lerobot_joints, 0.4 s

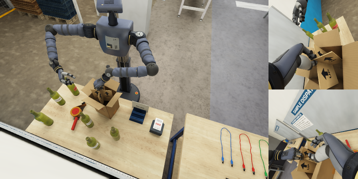R joints 101 76 -125 107 8 27 158, 504 -213 495, -11 97 -22, 98 8 -16, 26, tips 15 26 124, 23 67 125, 6 67 125, -10 40 66, -22 39 60. L joints 88 34 -99 114 66 -45 19, 473 -8 403, 12 1 -99, -37 93 -3, 0, tips 16 -38 124, 25 -48 125, 6 -52 124, -10 -43 56, -22 -42 51. Torso joints 858. Base. Camera 983 424 1320, -53 -13 -84, -26 96 1
{"right_j1.pos": 101.4, "right_j2.pos": 75.9, "right_j3.pos": -125.0, "right_j4.pos": 106.6, "right_j5.pos": 7.5, "right_j6.pos": 27.2, "right_j7.pos": 158.0, "right_grip.pos": 27, "right_thumb_x.pos": 14.8, "right_thumb_y.pos": 26.3, "right_thumb_z.pos": 124.4, "right_index_x.pos": 23.3, "right_index_y.pos": 67.2, "right_index_z.pos": 125.1, "right_middle_x.pos": 6.2, "right_middle_y.pos": 67.5, "right_middle_z.pos": 125.1, "right_ring_x.pos": -9.9, "right_ring_y.pos": 40.3, "right_ring_z.pos": 65.7, "right_little_x.pos": -21.6, "right_little_y.pos": 39.2, "right_little_z.pos": 59.7, "left_j1.pos": 87.7, "left_j2.pos": 33.6, "left_j3.pos": -99.1, "left_j4.pos": 113.5, "left_j5.pos": 66.0, "left_j6.pos": -45.3, "left_j7.pos": 18.5, "left_grip.pos": 0, "left_thumb_x.pos": 15.8, "left_thumb_y.pos": -37.5, "left_thumb_z.pos": 124.1, "left_index_x.pos": 25.3, "left_index_y.pos": -48.1, "left_index_z.pos": 124.9, "left_middle_x.pos": 6.0, "left_middle_y.pos": -52.3, "left_middle_z.pos": 123.9, "left_ring_x.pos": -10.5, "left_ring_y.pos": -42.8, "left_ring_z.pos": 55.6, "left_little_x.pos": -22.0, "left_little_y.pos": -41.9, "left_little_z.pos": 51.1, "t1.pos": 858.5, "forward.pos": 0.0, "left.pos": 0.0, "turn_left.pos": 0.0}

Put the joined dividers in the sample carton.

{"right_j1.pos": 101.4, "right_j2.pos": 75.9, "right_j3.pos": -125.0, "right_j4.pos": 106.6, "right_j5.pos": 7.5, "right_j6.pos": 27.2, "right_j7.pos": 158.1, "right_grip.pos": 27, "right_thumb_x.pos": 14.9, "right_thumb_y.pos": 26.4, "right_thumb_z.pos": 124.4, "right_index_x.pos": 23.4, "right_index_y.pos": 67.3, "right_index_z.pos": 125.1, "right_middle_x.pos": 5.7, "right_middle_y.pos": 67.6, "right_middle_z.pos": 125.2, "right_ring_x.pos": -10.0, "right_ring_y.pos": 40.5, "right_ring_z.pos": 65.3, "right_little_x.pos": -21.1, "right_little_y.pos": 39.2, "right_little_z.pos": 59.2, "left_j1.pos": 83.9, "left_j2.pos": 32.9, "left_j3.pos": -102.2, "left_j4.pos": 108.2, "left_j5.pos": 73.1, "left_j6.pos": -38.3, "left_j7.pos": 0.5, "left_grip.pos": 0, "left_thumb_x.pos": 21.7, "left_thumb_y.pos": -62.0, "left_thumb_z.pos": 113.3, "left_index_x.pos": 19.6, "left_index_y.pos": -36.0, "left_index_z.pos": 119.1, "left_middle_x.pos": 5.4, "left_middle_y.pos": -44.7, "left_middle_z.pos": 119.7, "left_ring_x.pos": -10.7, "left_ring_y.pos": -43.1, "left_ring_z.pos": 55.2, "left_little_x.pos": -21.5, "left_little_y.pos": -41.9, "left_little_z.pos": 51.1, "t1.pos": 858.5, "forward.pos": -0.1, "left.pos": 0.0, "turn_left.pos": 0.0}
